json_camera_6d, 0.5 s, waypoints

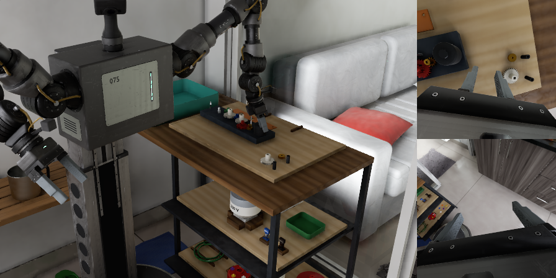R -314 109 1093, 68 72 15, -11 30 -95, 110. L 228 -51 1975, 30 82 48, 21 43 -88, 38. Base. Camera 943, 0 -90 -44
{"right": {"position": [-0.314, 0.109, 1.093], "rotation": [0.725, -0.630, -0.280, -0.108, 0.297, -0.949], "gripper": 0.110}, "left": {"position": [0.228, -0.051, 1.975], "rotation": [0.930, -0.365, 0.038, 0.205, 0.432, -0.878], "gripper": 0.038}, "base": [0.000, 0.000, 0.000]}

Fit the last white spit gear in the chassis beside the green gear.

{"right": {"position": [-0.313, 0.109, 1.093], "rotation": [0.725, -0.630, -0.280, -0.108, 0.297, -0.949], "gripper": 0.110}, "left": {"position": [0.240, 0.027, 1.903], "rotation": [0.944, -0.213, -0.252, -0.139, 0.434, -0.890], "gripper": 0.038}, "base": [0.000, 0.000, 0.000]}
